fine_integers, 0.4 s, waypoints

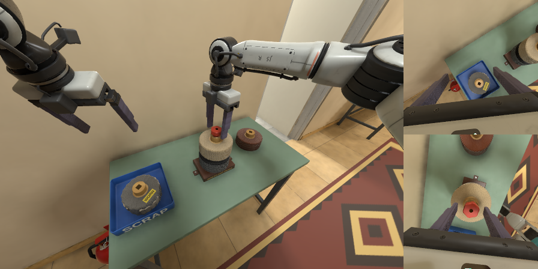R 548 -114 229, 0 0 -100, -89 -46 0, 74. L 486 216 318, 36 -2 -93, -6 -100 -1, 127. Base. Head -7 41. Camera 154 -10 554, 75 -9 -66, -12 -99 0
54823,-11352,22874,26867,-16282,-43,7378,48577,21606,31770,30811,-944,5756,12689,0,0,0,-1162,7154

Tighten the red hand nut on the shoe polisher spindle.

53338,-14398,29095,28119,-13982,833,10172,48574,21593,31778,30809,-943,5759,12689,-6,-1,0,-1189,7150
